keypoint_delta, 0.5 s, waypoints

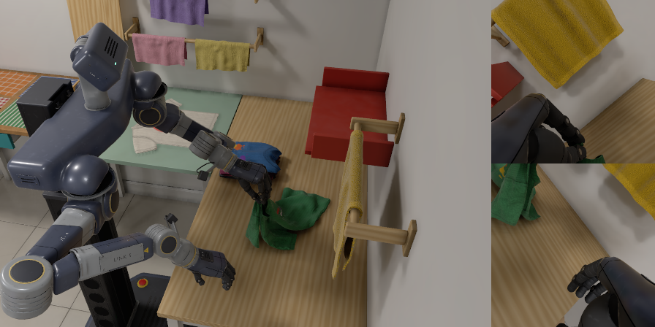R -91 1032 742, 0 100 0, 98 0 22, 44, tips 15 17 124, 21 76 126, 4 77 125, -13 75 122, -28 77 109. L 47 955 970, 38 91 -14, -86 41 32, 0, tips 16 -35 125, 21 -49 125, 8 -49 127, -13 -47 122, -28 -49 109. Base. Camera 1982, 0 64 77, 100 0 0

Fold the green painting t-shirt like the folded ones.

R539511506517500495480500506t501512499i500492499m500495498r500497500l500498500 L494504504489503499489504497t504463482i498518491m497512494r500500500l501500500
